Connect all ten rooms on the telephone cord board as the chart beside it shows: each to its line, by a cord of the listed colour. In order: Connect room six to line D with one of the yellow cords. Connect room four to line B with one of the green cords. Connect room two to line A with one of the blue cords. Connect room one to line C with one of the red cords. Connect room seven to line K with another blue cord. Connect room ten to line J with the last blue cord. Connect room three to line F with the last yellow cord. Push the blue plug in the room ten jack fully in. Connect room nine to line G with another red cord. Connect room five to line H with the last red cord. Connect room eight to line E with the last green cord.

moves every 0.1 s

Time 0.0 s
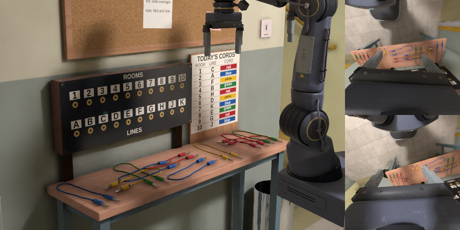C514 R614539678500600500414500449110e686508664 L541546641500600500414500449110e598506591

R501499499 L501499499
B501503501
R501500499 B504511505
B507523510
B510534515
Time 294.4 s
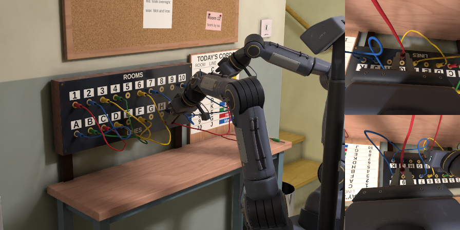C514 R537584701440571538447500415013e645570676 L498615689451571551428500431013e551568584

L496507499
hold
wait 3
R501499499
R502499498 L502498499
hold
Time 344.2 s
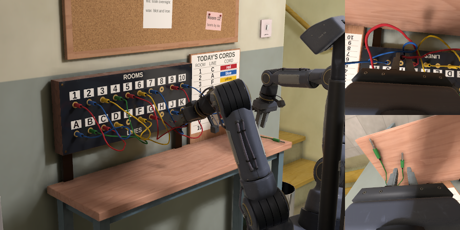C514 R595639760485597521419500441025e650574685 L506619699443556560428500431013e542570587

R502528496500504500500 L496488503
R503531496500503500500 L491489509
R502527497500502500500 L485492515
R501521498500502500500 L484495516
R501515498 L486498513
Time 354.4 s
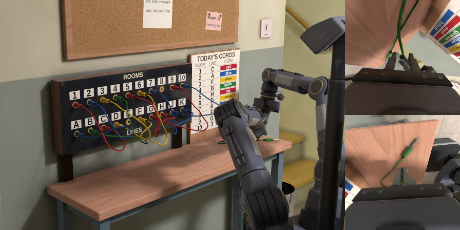C514 R599643766482597482569500428005e645588707 L592643762520547586456426551034e549596642

L500499498500500500500
hold
hold
L500499499
R500499499500500500520
hold
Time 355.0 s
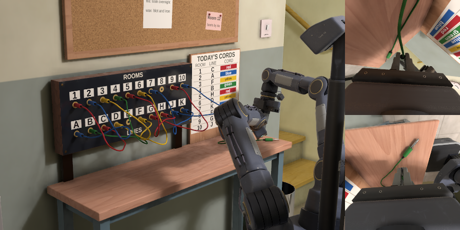C514 R599643766482597482569500428005e645588707 L592643762520547586456426551012e549596642

hold
hold
hold
hold
hold
R502495500500501500500
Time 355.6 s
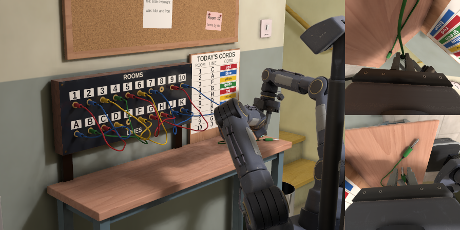C514 R599643766482597482569500428025e645589707 L592643762520547586456426551012e549596642

R506489504500502500500
R510487505501506500500
R511491503501512500500
R511495500500516500500
R511498499500517500500
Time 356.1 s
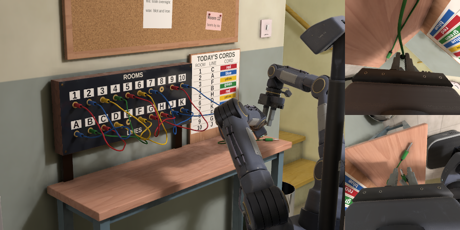C514 R604639768478597486554500416025e647587705 L592643762520547586456426551012e549596642

R510499498500518500500
R510499498500518500500
R510499498500518500500
R510500498500518500500
R510500498500518500500
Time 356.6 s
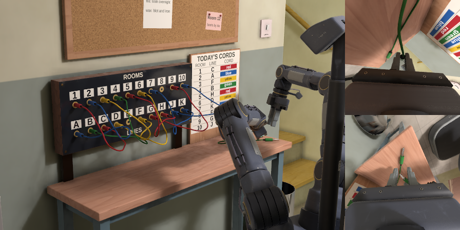C514 R609639768475597494522500402025e652582699 L592643762520547586456426551012e549596642

R510499498501519500500
R508499498501516500500
R506499498500511500500
R504500498500507500500
R502499499
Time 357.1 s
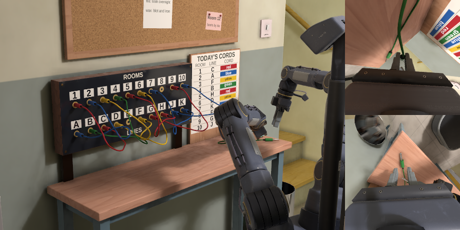C514 R613639768474597500499500400025e654579693 L592643762520547586456426551012e549596642

hold
hold
R500502498
R501514499500499500500
R503526500
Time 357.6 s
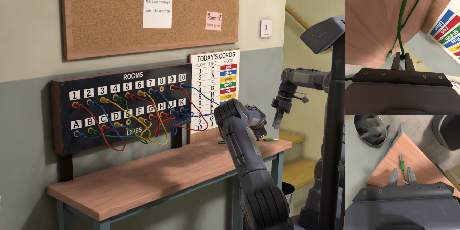C514 R613644768474597500500500400025e654579694 L592643762520547586456426551012e549596642

R503530500500499500500
R503526500500499500500
R502520499
R501516499
R500508499
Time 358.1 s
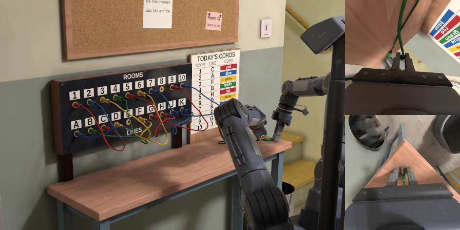C514 R614656768474597500501500400025e655581696 L592643762520547586456426551012e549596642

hold
hold
R500498499500500500475
hold
hold
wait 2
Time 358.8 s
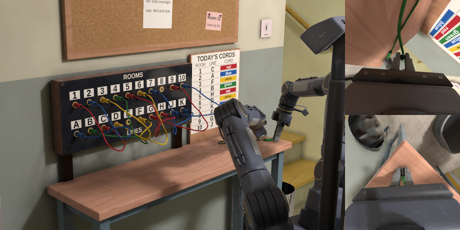C514 R614656768474597499501500400006e654581696 L592643762520547586456426551012e549596642

hold
hold
hold
L505491492
L510482484
L515473475
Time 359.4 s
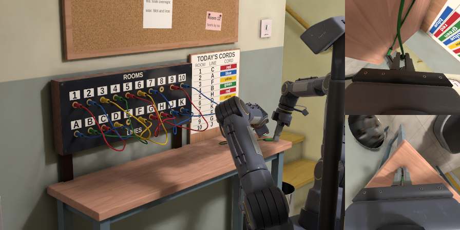C514 R614656768474597499501500400005e654581696 L594639759520547586456426551012e550593639

L518468467
L517468461e502475470
R500498499 L514470458e499477467
R500491498 L510473458498499498500e497479467
R499482495 L507475459497498496500e494483469
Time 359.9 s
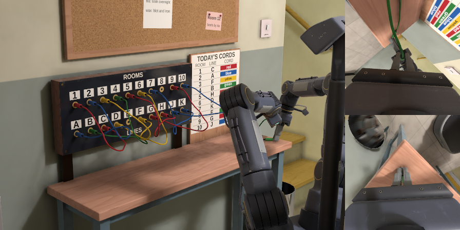C514 R614655768474597499501500400005e655581696 L602623738520547586455427551012e551579622

R499474489500498500500 L501479463495497495500
R499470481500496501500 L497481467492495493500
R498470469500492502500 L493483470491494491500
R497474458499489502500 L491484472490494490500
R496477453498488501500 L488485473489493489500
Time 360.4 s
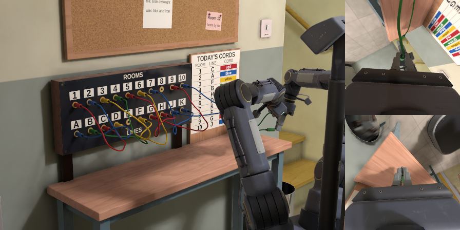C514 R613640755472596496512500401005e658575684 L600613721520557580440442556012e545574608

R495478453498488502500 L487486473488493488500
R490479454498487502500 L487486474488493488500
R486480454498487502500 L486486474488492488500
R481483456498488502500 L486487474488492488500
R476485458498488502500 L486486474489492488500
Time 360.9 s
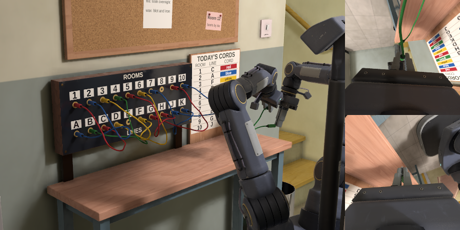C514 R607630730471595487535498406005e662571670 L593606707523569569422471556012e540573598

R472485458498487502500 L484486473490491489500
R470486459499487502500 L482486472491490490500
R469487459499488502500 L479487471492489491500
R469486460498488503500 L476488471493489492500
R469487460498487503500 L472489469495487494500
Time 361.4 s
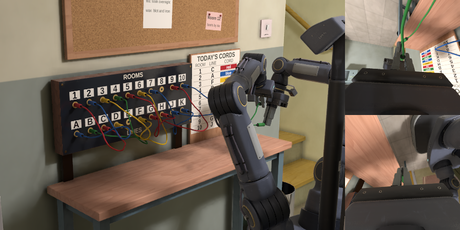C514 R590622708472593477557497418005e663571667 L582598692525575562409495542012e539571584

R467487461498487502500 L467489467497485496500
R466487463498488502500 L463490465499484498500
R464488465499488503500 L460490464500483500500
R462489466499488503500 L459490464501482500500
R461490468498488503500 L458492465501482500500
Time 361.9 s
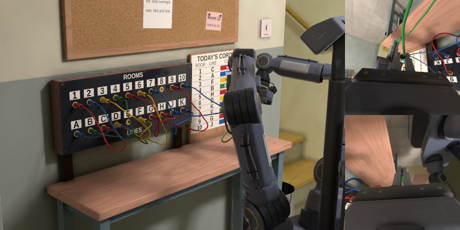C514 R571616689475592469575498433005e657572676 L561593673508575566401500512013e547571560

R459490470498487502500 L457494465501482500500
R458490472499487502500e462508528 L457496467502482501500
R458491473499488503500 L456499469503482501500
R460491474498489503500 L455501470503482501500
R467493478498491502500 L455503472504482502500
